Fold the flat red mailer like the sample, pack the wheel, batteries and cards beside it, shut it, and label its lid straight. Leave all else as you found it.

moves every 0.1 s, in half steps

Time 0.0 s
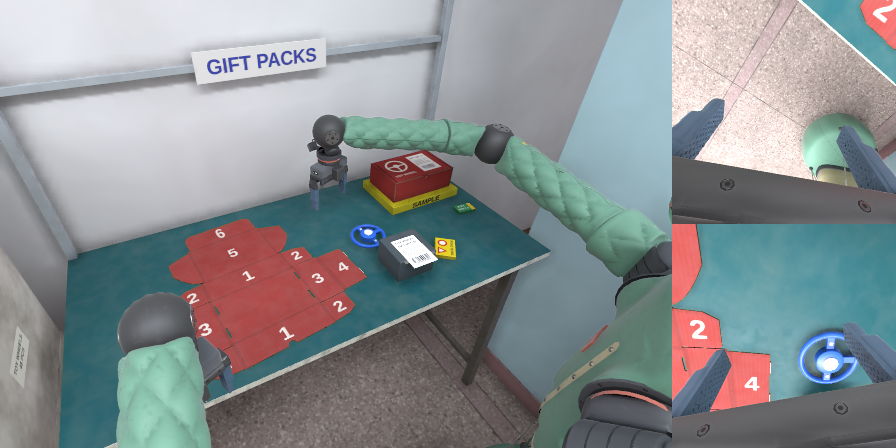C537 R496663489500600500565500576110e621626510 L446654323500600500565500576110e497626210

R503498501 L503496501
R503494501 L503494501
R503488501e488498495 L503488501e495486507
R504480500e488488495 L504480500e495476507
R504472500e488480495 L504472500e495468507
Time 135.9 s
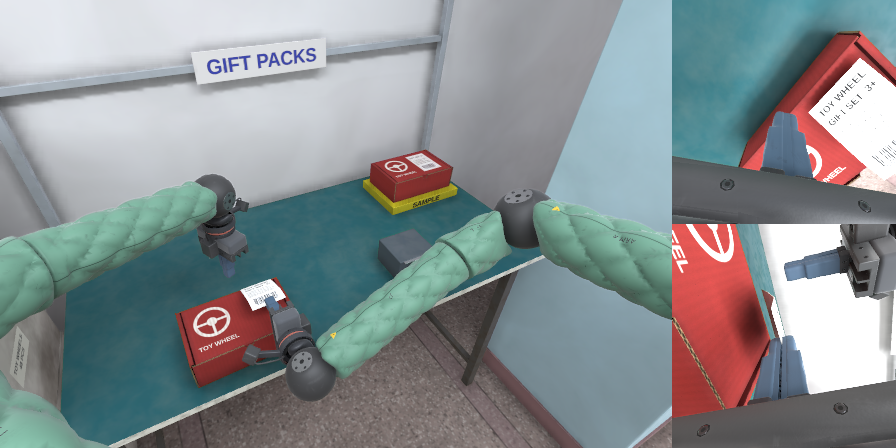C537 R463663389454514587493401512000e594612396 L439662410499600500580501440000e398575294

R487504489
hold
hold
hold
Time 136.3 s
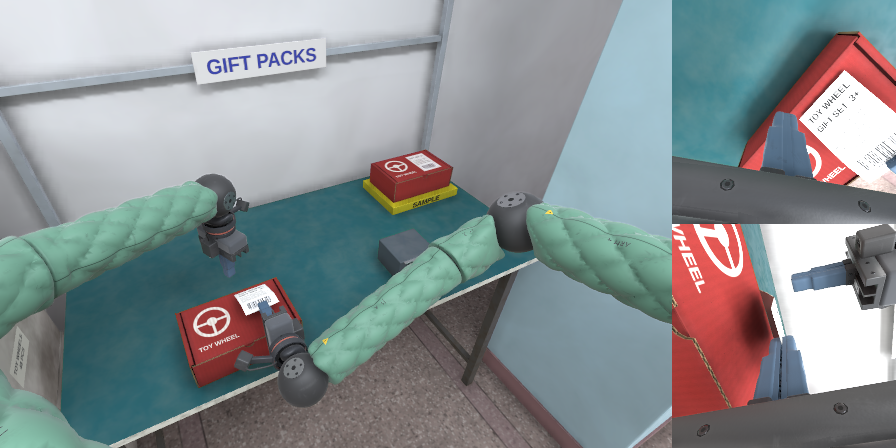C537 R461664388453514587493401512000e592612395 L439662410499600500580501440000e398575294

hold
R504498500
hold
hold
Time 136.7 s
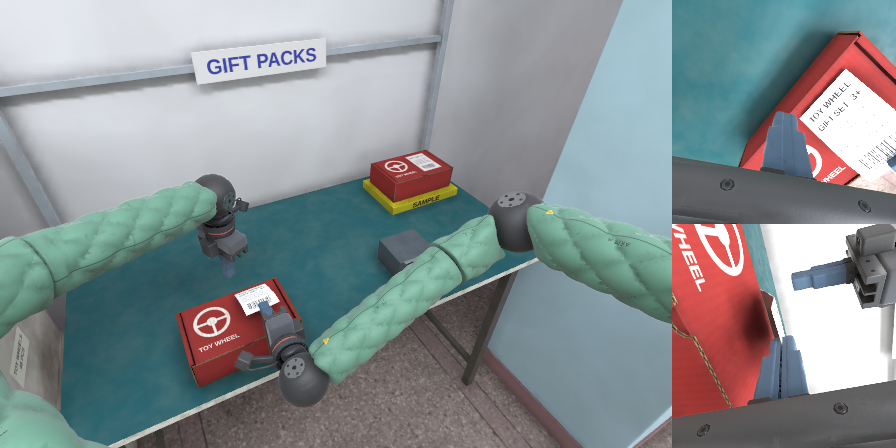C537 R462664388453514587493401512000e592612395 L439662410499600500580501440000e398575294

hold
R502502499 L537506484
R501508497 L567520469500498500500
R502512496 L567540469
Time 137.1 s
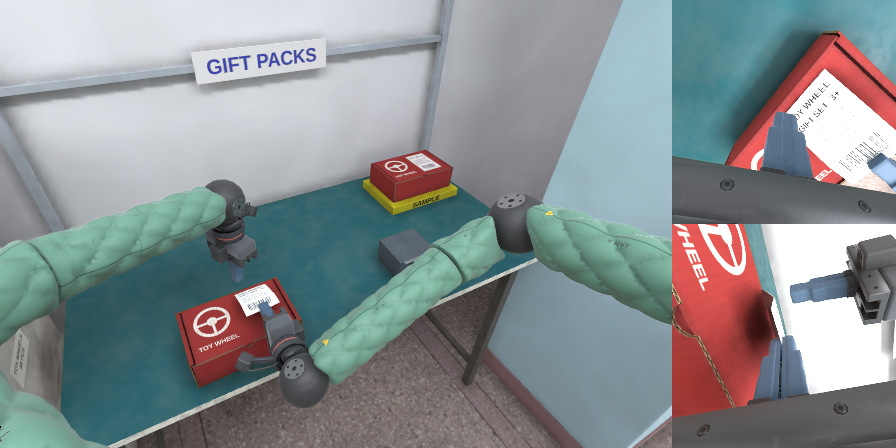C537 R461665388453514587493401512000e592613395 L446665407499600500580501440000e398576294

R504516495 L552552475502500499500e509530516
R506520494 L530548483e509526516
R505518493 L510528494
R505512493 L503512498
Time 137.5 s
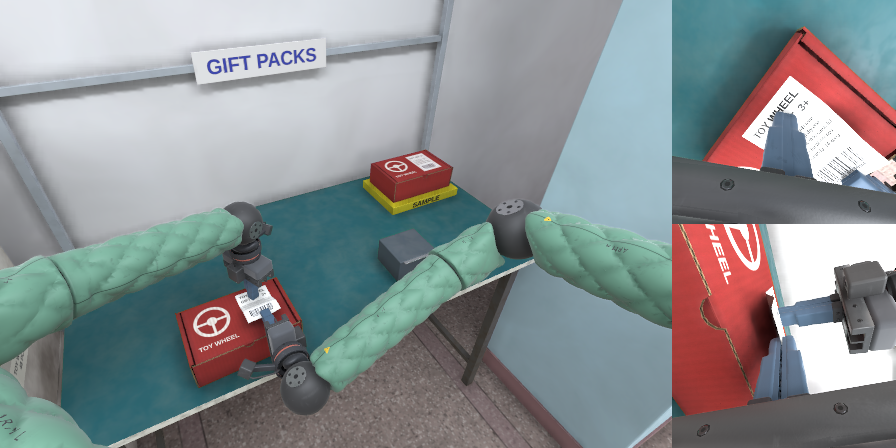C537 R462669387453514587493401512000e592616394 L453674403500600501580501440000e399580295

R503508494501500502510
R502504496500500500509
hold
hold
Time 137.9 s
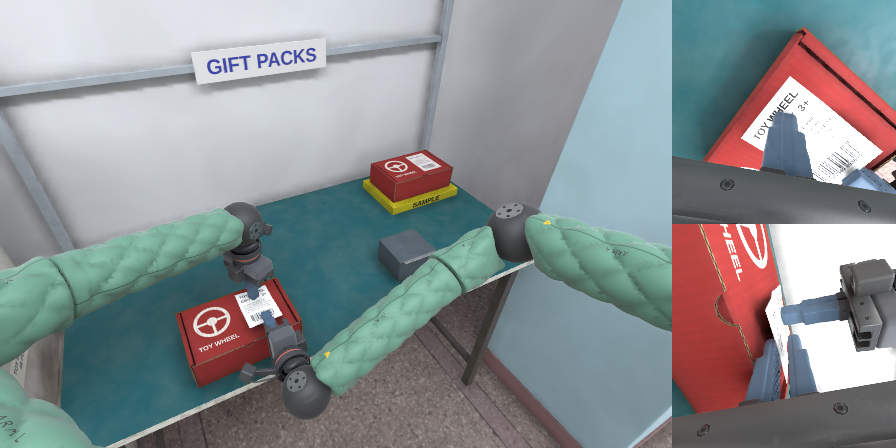C537 R462671386453514587493401512008e592617394 L453674403500600501580501441000e399580295

R504496495
R513492479
R523488459500498500500e500502500 L503504498
R530486455500490500500e511490507 L502494496
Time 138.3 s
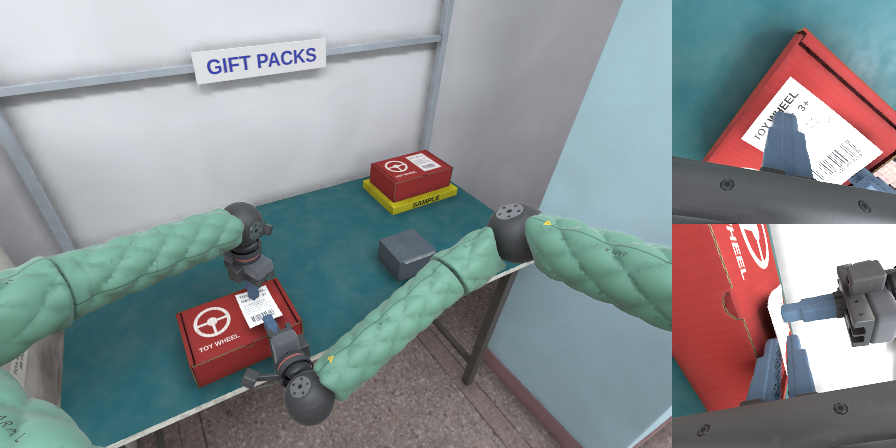C537 R465670382453514587493401512008e592617394 L453674403500600501580501440000e399580295

R531484466499482498500e530480517 L507484489
R544476477493476495500e556464530 L521486465
R557468486489472493500e575446538 L531496446
R563466501487476489500e584436540 L523506459
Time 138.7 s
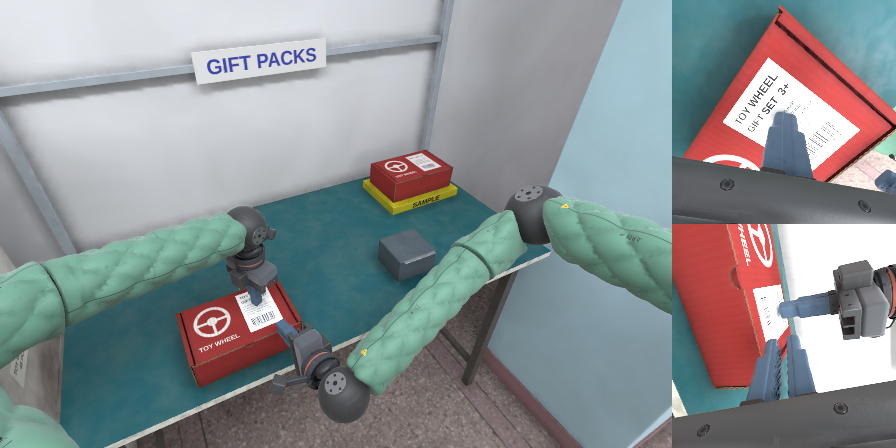C537 R474666376439520577487402515008e604609400 L456673397500600501580501441000e397580291

R561468514486480487500 L510514485
R552474519486484487500 L502512499
R539480517490488490500 L500504500
R521488509494494494500 L501494497
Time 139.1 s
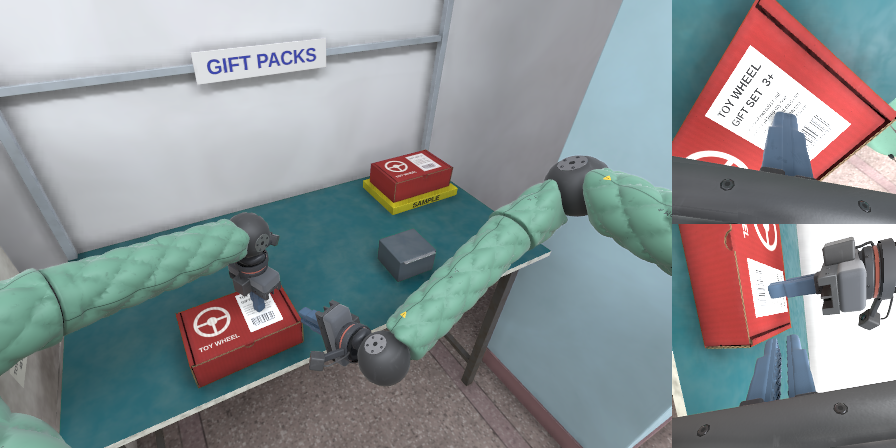C537 R485660379432533566476406522008e621597406 L458675395500600501580501440000e397580290

L506484490
R501496497 L520486466
L531494446
L525508458e498504497
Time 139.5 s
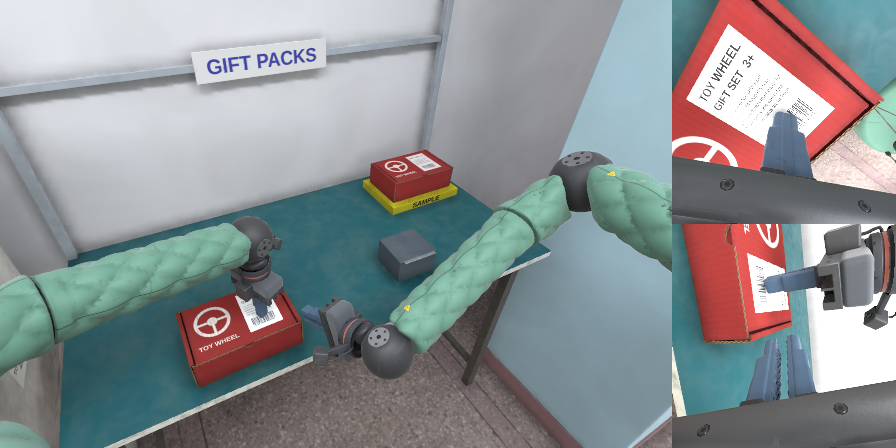C537 R486660380432534565475406523008e622596406 L461673388500600501580501441000e395580286

Re498496501 L512514484e504508511
L502510499
L501502502
L502490499
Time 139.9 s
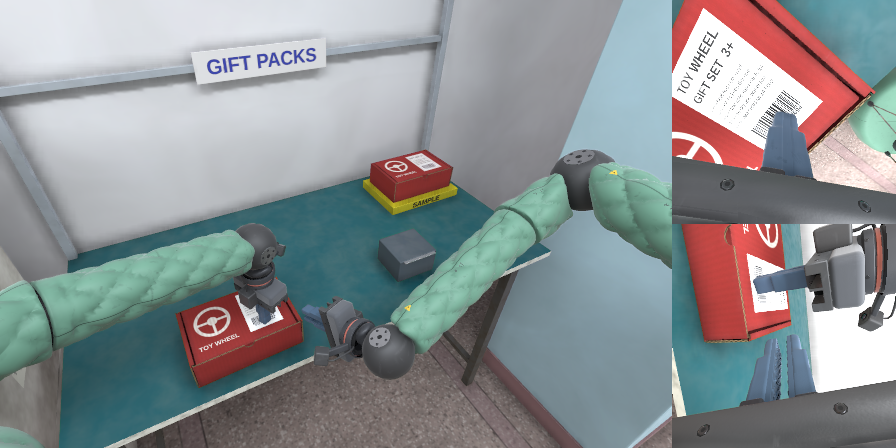C537 R486660380432534565475406523008e622595406 L462675387500600501580501440000e395580286

L502476499
L502476499
hold
hold
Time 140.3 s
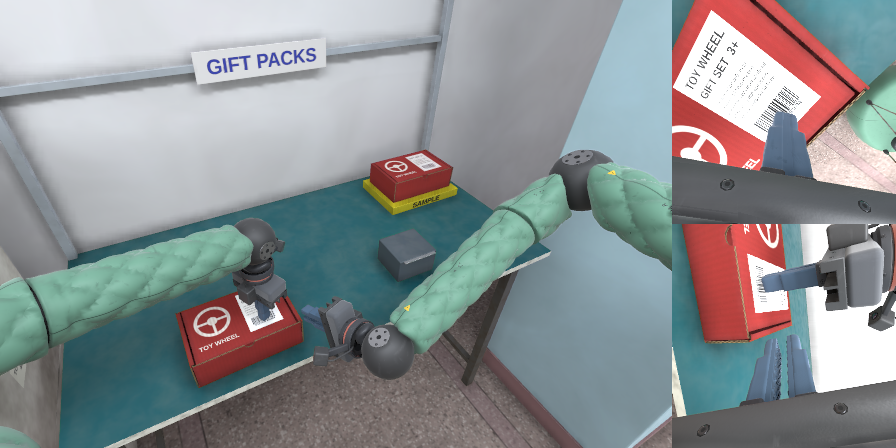C537 R486660380432534565475406523008e622595406 L462672387500600500580501440000e395579286

hold
R502498499500500500540 L482484492500500500540
R502498499500500500540 L458470482500500500540
R502496496500500500540 L441456473500500500540e483484454
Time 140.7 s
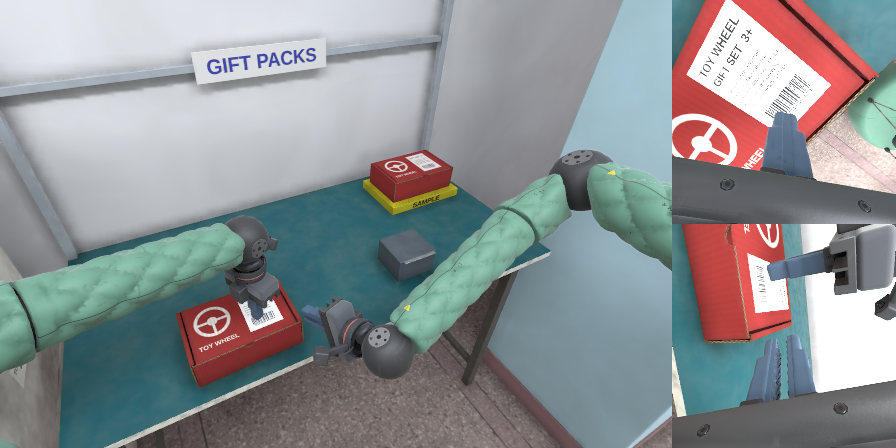C537 R486660380432534565475406523008e622595406 L457669385500600500580500441004e393578281

R502496496500500500540 L431448468500500500540e483476450
R503498498501500502540 L423444465500500500540
L425448469498500501526
R503496501 L438454475
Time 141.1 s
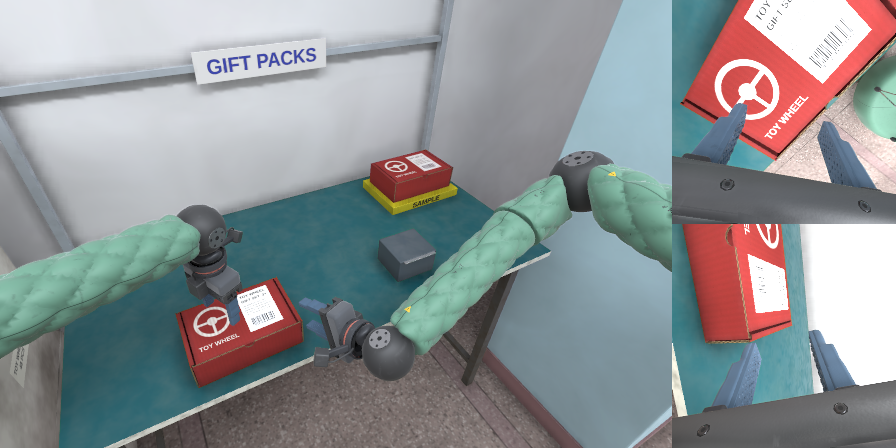C537 R486660379432534565475406523054e622596406 L440658378500600500580500440070e388573266

L455466482
L475480489500500500500
hold
hold
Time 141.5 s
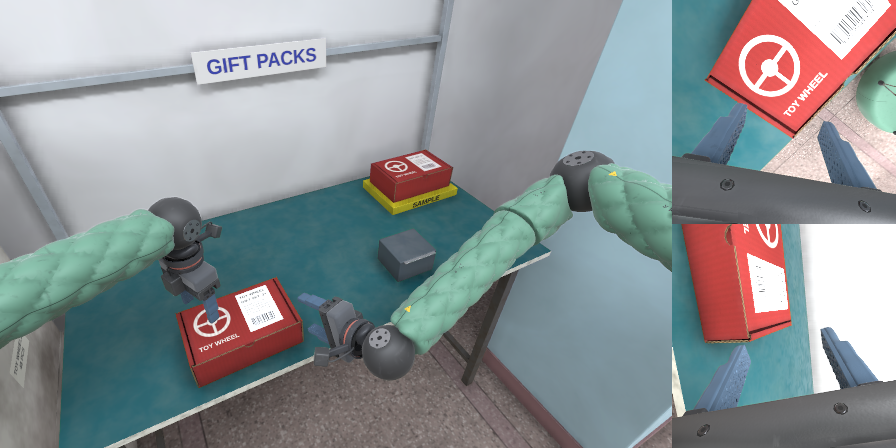C537 R486660380432534565475406523069e622596406 L433654376500600500580500440070e387572261

L503496498
hold
hold
hold
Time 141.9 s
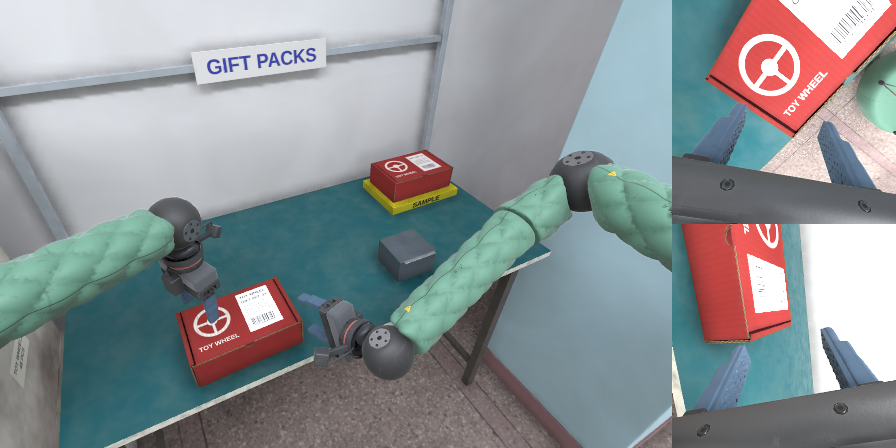C537 R486660380432534565475406523069e622596406 L433654376500600500580500441070e387572260

hold
hold
hold
hold
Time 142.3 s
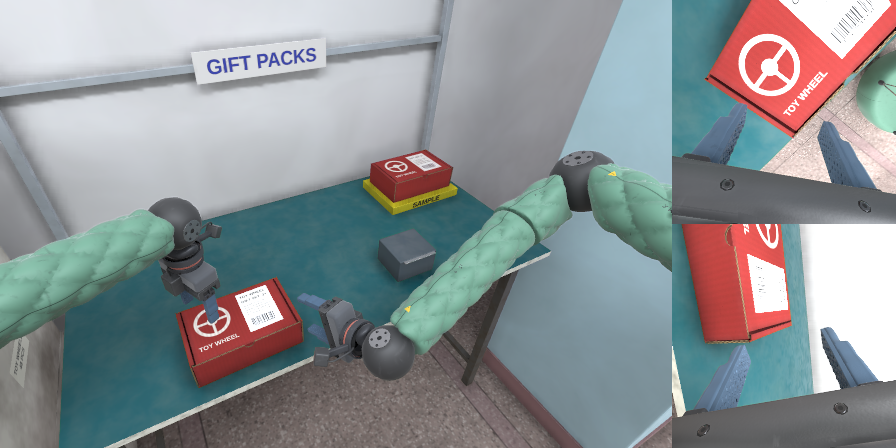C537 R486660380432534565475406523069e622596406 L433654376500600500580500441070e387572260

done
